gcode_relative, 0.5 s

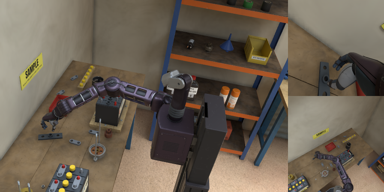R 681 -118 848, 0 -1 -100, 98 -21 0, 34, tips 13 16 105, 20 63 105, 5 63 105, -9 34 56, -18 33 50. Base. Camera 146 1002 2011, 4 -80 -59, -98 -15 13

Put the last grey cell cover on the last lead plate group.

G91 G1 X-2.1 Y-1.1 Z-31.6 A0.5 B-0.1 C-0.5 S34.8
